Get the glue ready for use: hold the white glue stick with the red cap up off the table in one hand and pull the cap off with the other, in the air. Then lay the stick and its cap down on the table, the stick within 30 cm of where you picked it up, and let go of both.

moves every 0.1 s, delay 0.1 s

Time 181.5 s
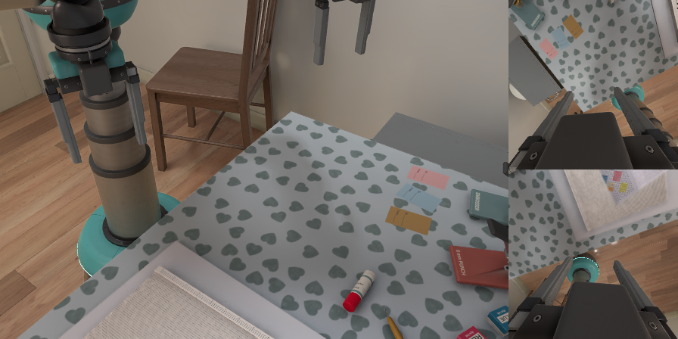C540 R451597378500600500411500453080e385545390 L540590435500600500412500453080e530539502

hold
R500502500 L500502500
R500507500e500507500 L500507500e500507500
R500513500e500514500 L500513500e500514500
R500519500e500519500 L500519500e500519500
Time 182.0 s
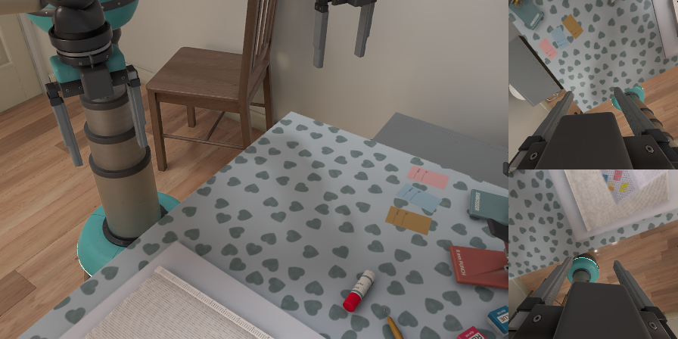C540 R451599378500600500411500453080e385546390 L540592435500600500412500453080e530540502

R500523500e500521500 L500523500e500521500
R500526500e500524500 L500526500e500523500
R500525500e500524500 L500525500e500523500
R500524500e500523500 L500524500e500523500
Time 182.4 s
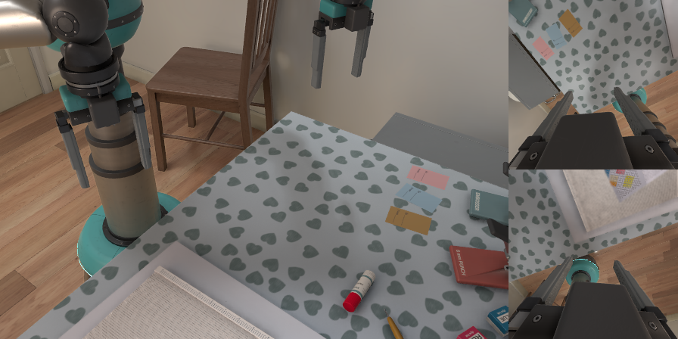C540 R451609378500600500411500453080e385556390 L540603435500600500412500453080e530549502

R500522500e500522500 L500521500e500522500
R500520500e500521500 L500520500e500522500
R500520500e500521500 L500520500e500521500
R500521500e500521500 L500522500e500521500
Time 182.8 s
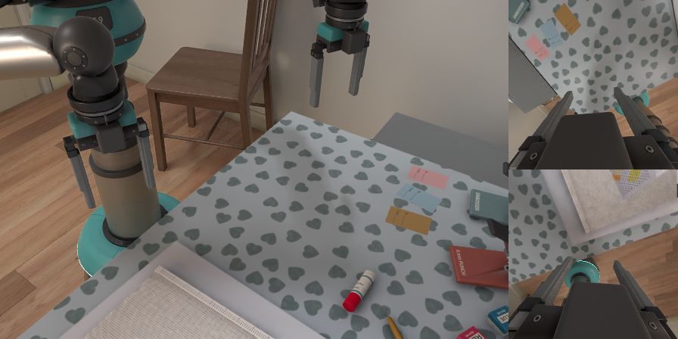C540 R451619378500600500411500454080e385566390 L540612435500600500412500453080e530559502

R500521500e500521500 L500521500e500521500
R500521500e500521500 L500521500e500521500
R500520500e500520500 L500520500e500520500
R500519500e500520500 L500519500e500520500
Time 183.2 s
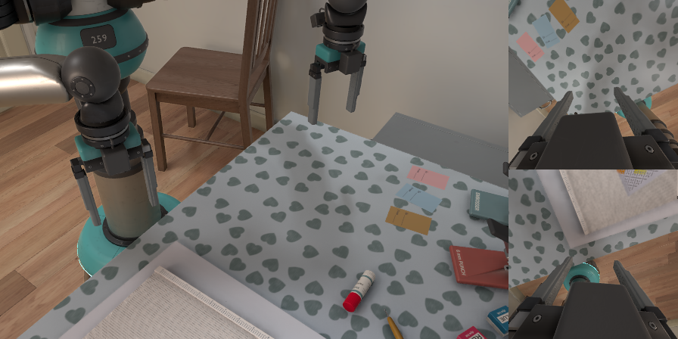C540 R451628378500600500411500454080e385575390 L540622435500600500412500453080e530568502

R500518500e500519500 L500518500e500520500
R500514500e500517500 L500514500e500518499
R500507500e500510500 L500508500e500511499
hold
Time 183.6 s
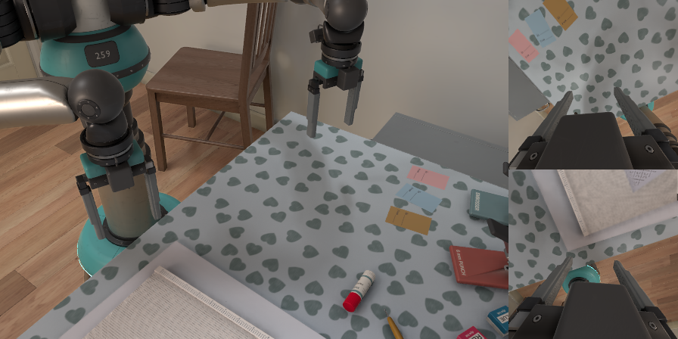C540 R451635378500600500411500453080e385583390 L540628435500600500412500453080e530577502

hold
R500501500
hold
hold
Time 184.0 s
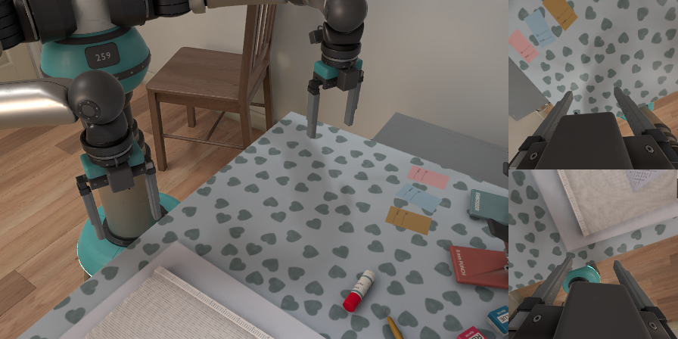C540 R451635378500600500411500453080e385584390 L540629435500600500412500453080e530578502

L501501495498501499486
L502503487496503499500
L503505477492505498500
L505507468489506497500
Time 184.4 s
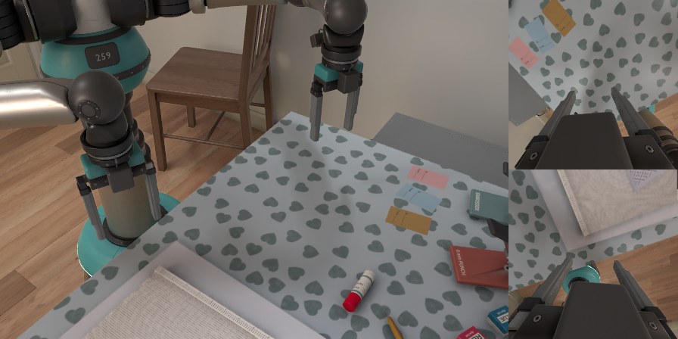C540 R451635378500600500411500453080e385584390 L540630431501600496410499456066e530578501

L506508462486507497500
L506509458485509496500
L506509457485509496500
L506508457484509496500
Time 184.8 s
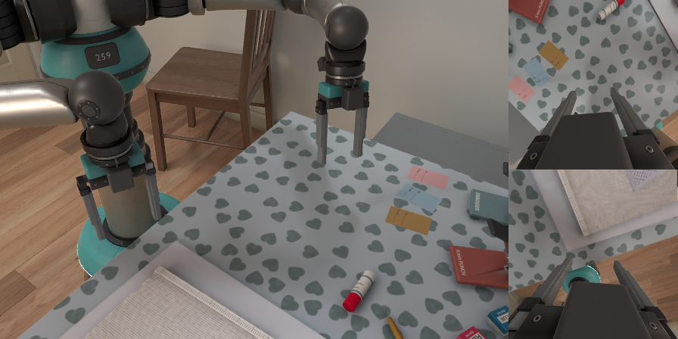C540 R451635378500600500411500453080e385584390 L542633414504597475406496468066e529580497

L506508457484509496500e499507489
L506508457484509496500
L506509457484509496500
L505510458485508496500
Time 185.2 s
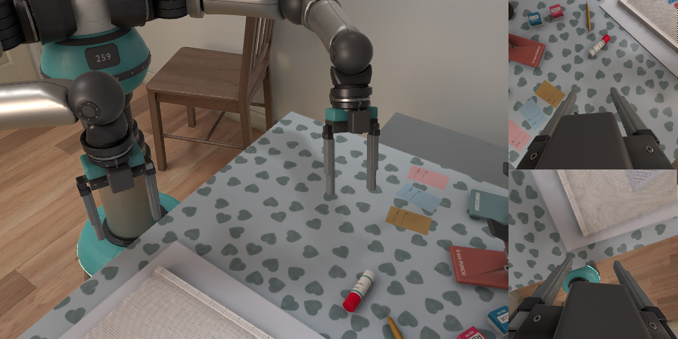C540 R451635378500600500411500453080e385584390 L544637398504590456402494480066e529584491

L505512459485508495500
L504513459484509495500
L503516465485508496500
L502517472487507497500
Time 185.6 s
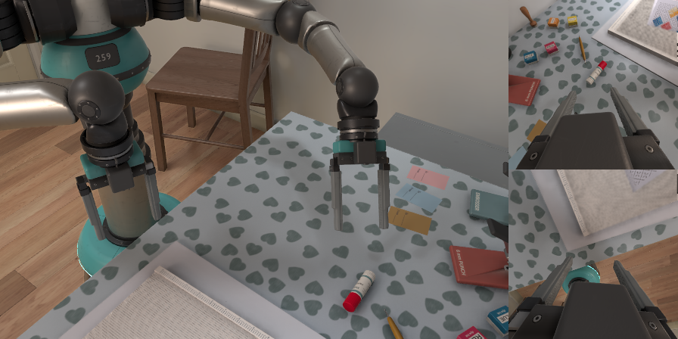C540 R451635378500600500411500454080e385584390 L545643377501575434400497496066e526591483

L501515482490506498500
L500512490494504498500
L500506496497501499500
hold
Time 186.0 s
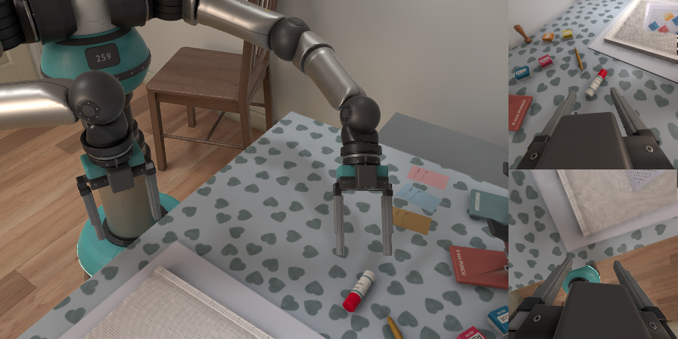C540 R451635378500600500411500453080e385584390 L546648371497567426400500504066e523599478

hold
L500504497
L499509492
L497514485
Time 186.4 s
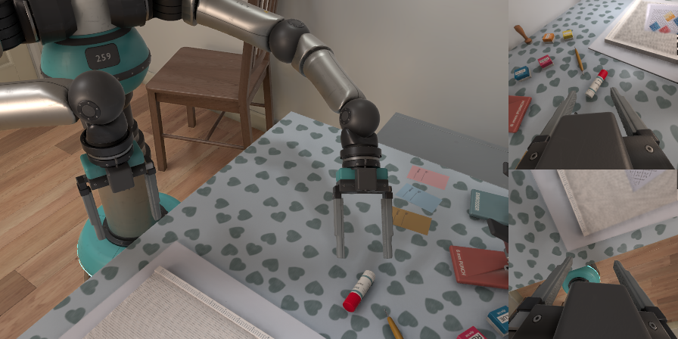C540 R451635378500600500411500454080e385584390 L546649370498566425400500503066e522600478

L497517480
L498516481
L499512486500500500460
R500500500 L500507492500500500460
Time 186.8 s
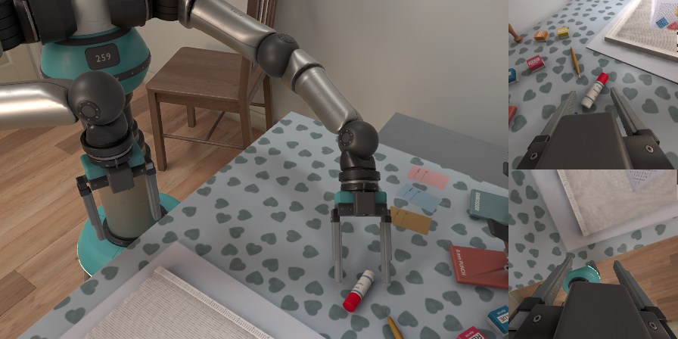C540 R451635378500600500411500453080e385584390 L544656362497566425400500503064e516603467

L500504496500500500460
L501501498500500499467
hold
hold
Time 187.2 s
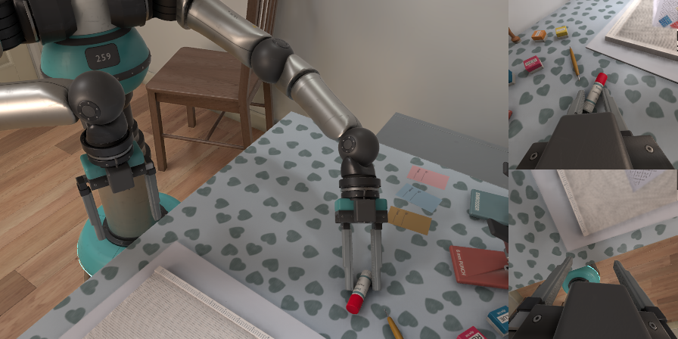C540 R451635378500600500411500453080e385584390 L544658360497566425400500504033e513604463

hold
hold
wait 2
R505498501501502499464 L500494500
R511495503502504498500 L499486500
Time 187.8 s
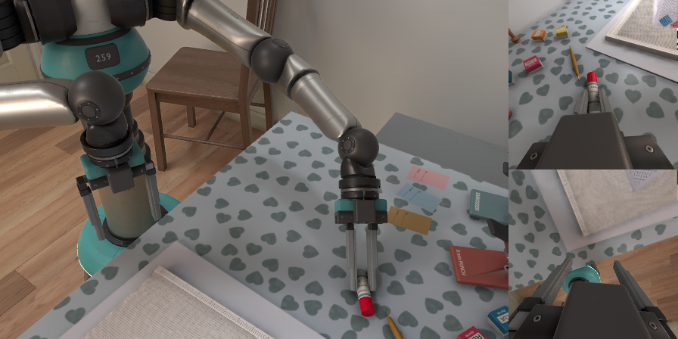C540 R452635378500600500411500454078e385584390 L544658360497566425400500504019e513604463

R519491506504507497500 L499475502500501501500
R527488508505510496500 L496467505500502501500e515483515
R533486509506512494500 L489464513499504501500e521481528
R537484510507514493500 L480466522499505502500
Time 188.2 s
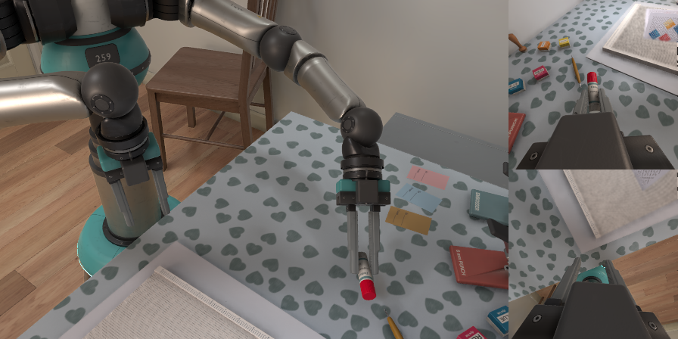C540 R461631380506600506407508465044e391583391 L543646362495566425400500506019e517599467

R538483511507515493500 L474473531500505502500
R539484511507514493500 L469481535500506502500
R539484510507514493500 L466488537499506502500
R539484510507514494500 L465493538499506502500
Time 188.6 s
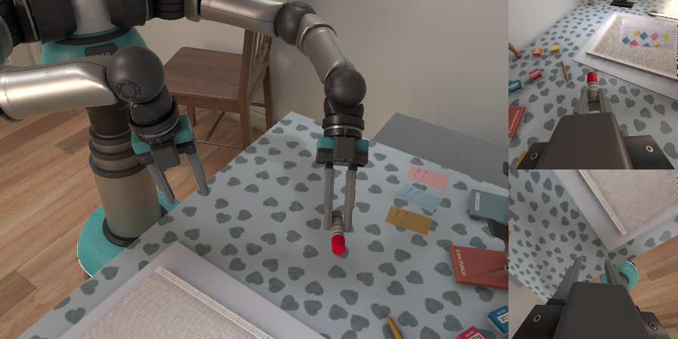C540 R478624385518597514403520487044e401581393 L532635375488565425401497513019e526593485

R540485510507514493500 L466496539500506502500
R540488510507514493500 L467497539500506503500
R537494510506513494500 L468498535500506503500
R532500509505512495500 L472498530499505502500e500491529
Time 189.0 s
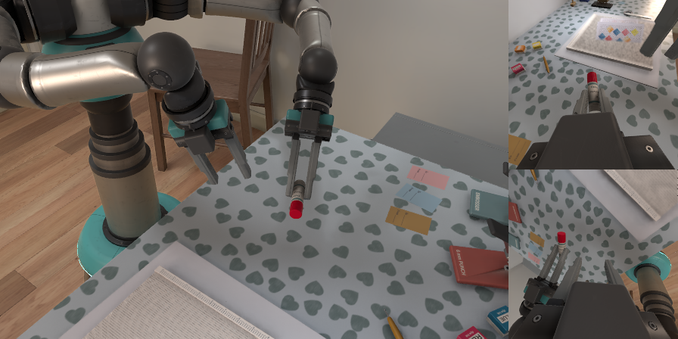C540 R495618389531593519405530511044e413579399 L517633393480564426402494521019e529591503

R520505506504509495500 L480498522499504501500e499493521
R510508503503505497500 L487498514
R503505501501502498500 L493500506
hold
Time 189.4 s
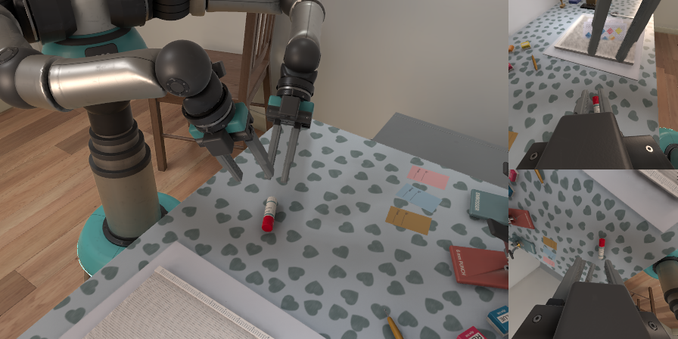C540 R503620391538590520409533523044e418581401 L510632401476563426403494525018e529589513

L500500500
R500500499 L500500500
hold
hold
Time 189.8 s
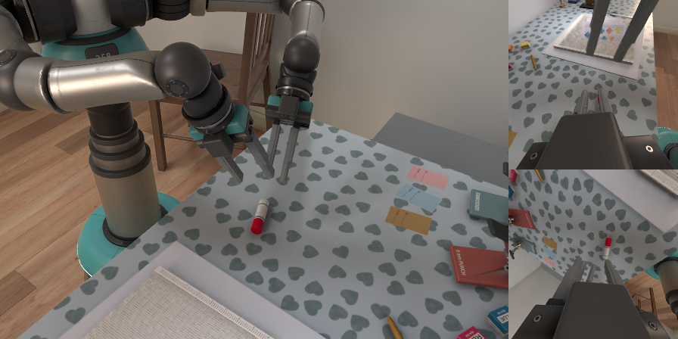C540 R503621391539590520409534523044e417581401 L510632401476563426404493526018e529589514

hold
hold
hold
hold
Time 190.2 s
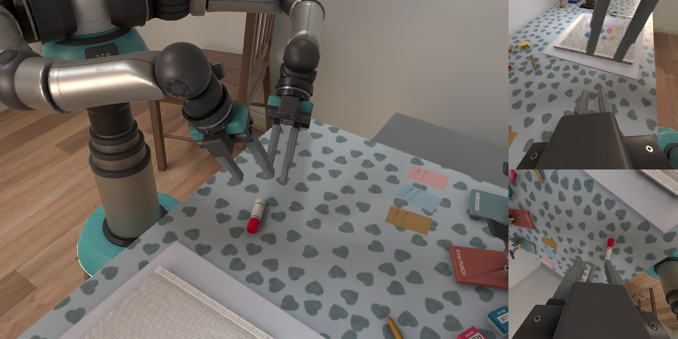C540 R503621391539590520409534523044e417581401 L510632401476563426404493526018e529589514

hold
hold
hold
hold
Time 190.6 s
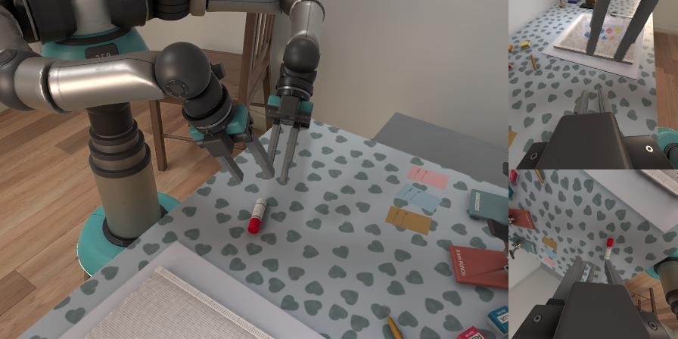C540 R503621391539590520409534523044e417581401 L510632401476563426404493526018e529589514

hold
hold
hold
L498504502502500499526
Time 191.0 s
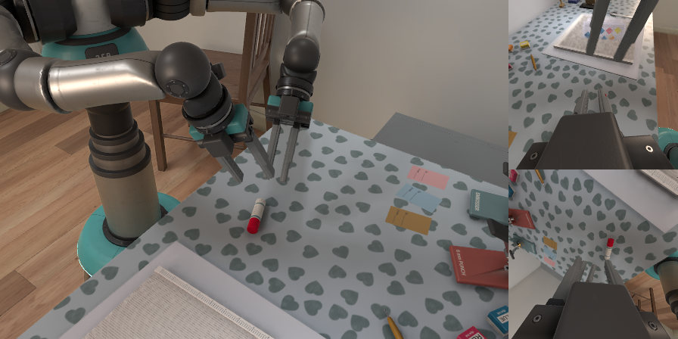C540 R503621391539590520409534523044e417581401 L510632401476563426404493526018e529589514

L497509505504500498500
L494516508507500497500
L491523511510500496500
L489530514512500494500
